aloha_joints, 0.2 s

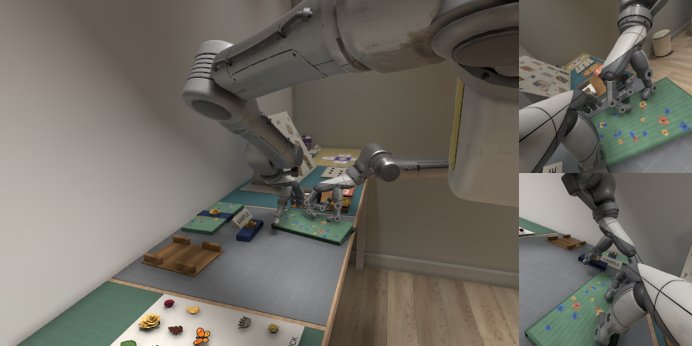R joints -12 49 -21 127 30 -43 33, 465 -295 32, 10 32 -94, 97 18 16, 15, tips 16 29 122, 18 72 124, 7 47 80, -11 44 71. L joints 87 3 -106 73 94 -20 2, 547 -262 41, -6 -1 -100, -9 100 0, 104, tips 7 27 125, 25 -129 125, 7 -129 125, -11 -129 121. Torso joints 784. Camera 97 542 426, 55 -79 -27, -83 -56 -4
[1.512, 0.050, -1.852, 1.280, 1.646, -0.348, 0.037, 1.00, 0.007, 0.027, 0.125, 0.025, -0.129, 0.125, 0.007, -0.129, 0.125, -0.011, -0.129, 0.121, -0.212, 0.849, -0.361, 2.210, 0.532, -0.745, 0.578, 0.14, 0.016, 0.029, 0.122, 0.018, 0.072, 0.124, 0.007, 0.047, 0.080, -0.011, 0.044, 0.071, 0.784]

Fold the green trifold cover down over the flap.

[1.476, 0.123, -1.894, 1.398, 1.125, -0.298, 0.575, 1.00, 0.006, 0.027, 0.125, 0.025, -0.129, 0.124, 0.007, -0.130, 0.125, -0.011, -0.129, 0.121, -0.185, 0.941, -0.385, 2.176, 0.613, -0.652, 0.473, 0.15, 0.016, 0.029, 0.122, 0.018, 0.073, 0.124, 0.007, 0.047, 0.080, -0.011, 0.044, 0.071, 0.785]
